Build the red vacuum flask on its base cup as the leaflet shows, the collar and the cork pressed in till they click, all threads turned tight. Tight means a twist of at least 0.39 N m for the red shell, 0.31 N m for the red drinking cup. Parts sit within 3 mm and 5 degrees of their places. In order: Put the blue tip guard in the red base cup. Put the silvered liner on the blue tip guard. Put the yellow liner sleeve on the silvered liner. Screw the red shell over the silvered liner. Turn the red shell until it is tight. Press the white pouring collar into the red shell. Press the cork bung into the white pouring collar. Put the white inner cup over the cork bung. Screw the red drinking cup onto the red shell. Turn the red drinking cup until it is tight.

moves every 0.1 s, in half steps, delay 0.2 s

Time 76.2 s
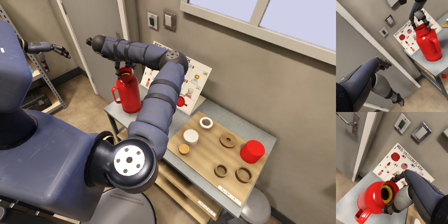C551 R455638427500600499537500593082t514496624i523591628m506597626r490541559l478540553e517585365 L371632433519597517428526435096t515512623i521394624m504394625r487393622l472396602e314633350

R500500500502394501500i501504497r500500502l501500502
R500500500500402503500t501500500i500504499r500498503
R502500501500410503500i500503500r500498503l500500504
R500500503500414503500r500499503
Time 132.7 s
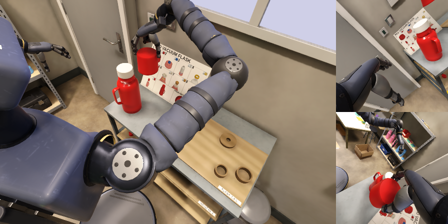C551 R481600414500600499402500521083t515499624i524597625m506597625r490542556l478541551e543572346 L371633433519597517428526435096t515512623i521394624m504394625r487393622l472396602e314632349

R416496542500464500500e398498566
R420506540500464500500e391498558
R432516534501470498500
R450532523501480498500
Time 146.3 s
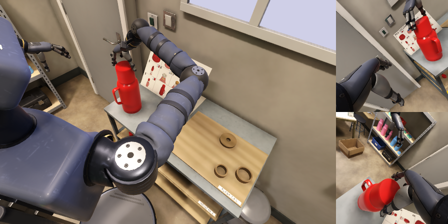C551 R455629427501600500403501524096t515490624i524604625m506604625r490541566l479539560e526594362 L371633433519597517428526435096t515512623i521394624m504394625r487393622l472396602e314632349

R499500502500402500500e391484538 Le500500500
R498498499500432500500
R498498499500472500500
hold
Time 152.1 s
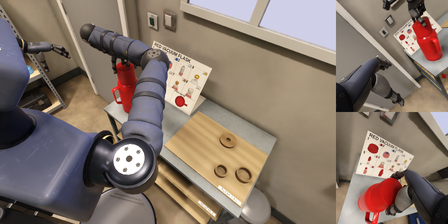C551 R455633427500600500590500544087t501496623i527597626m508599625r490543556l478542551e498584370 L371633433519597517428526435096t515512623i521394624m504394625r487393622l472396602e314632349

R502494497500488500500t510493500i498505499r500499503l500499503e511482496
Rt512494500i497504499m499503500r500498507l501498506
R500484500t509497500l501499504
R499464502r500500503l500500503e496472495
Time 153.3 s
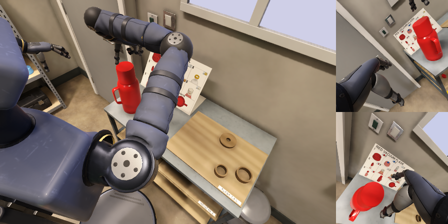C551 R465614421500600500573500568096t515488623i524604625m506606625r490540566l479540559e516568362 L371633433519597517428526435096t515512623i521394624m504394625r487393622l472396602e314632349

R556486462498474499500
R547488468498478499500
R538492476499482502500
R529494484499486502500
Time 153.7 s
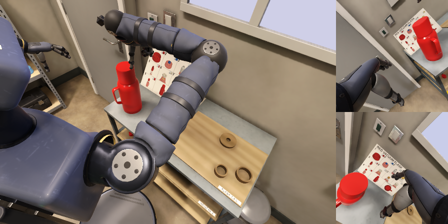C551 R479610411500600501556499583096t515488623i524604625m506606625r490540566l478539560e535567350 L371632433519597517428526435096t515512623i521394624m504394625r487393622l472396602e314632349

R517496490
hold
hold
hold
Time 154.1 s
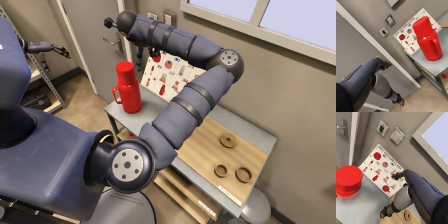C551 R486609408500600500547500588096t515488623i524604625m506606625r490540566l478539560e543568344 L371632433519597517428526435096t515512623i521394624m504394625r487393622l472396602e314632349

hold
hold
R502500497
R502500497500498500500
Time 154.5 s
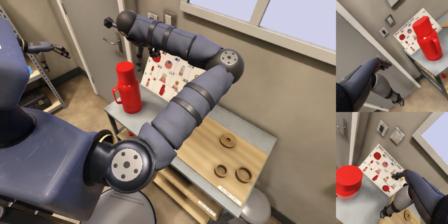C551 R486609408500600500547500588096t515488623i524604625m506606625r490540566l478539560e544568344 L371633433519597517428526435096t515512623i521394624m504394625r487393622l472396602e314632349

hold
hold
hold
hold
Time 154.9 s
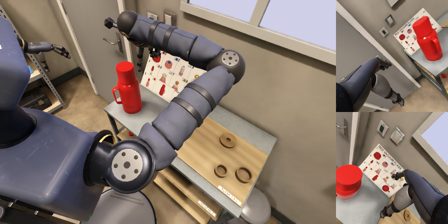C551 R486609407500600500547500588096t515488623i524604625m506606625r490540566l478539560e544568343 L371633433519597517428526435096t515512623i521394624m504394625r487393622l472396602e314632349

hold
R501500498
hold
hold
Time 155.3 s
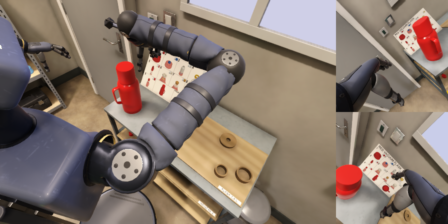C551 R486609407500600500547500588096t515488623i524604625m506606625r490540566l478539560e544568343 L371633433519597517428526435096t515512623i521394624m504394625r487393622l472396602e314632349

hold
hold
hold
hold
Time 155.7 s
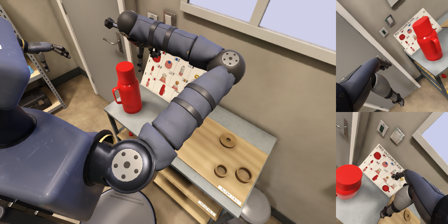C551 R486609407500600500547500588096t515488623i524604625m506606625r490540566l478539560e544569343 L371633433519597517428526435096t515512623i521394624m504394625r487393622l472396602e314632349

done
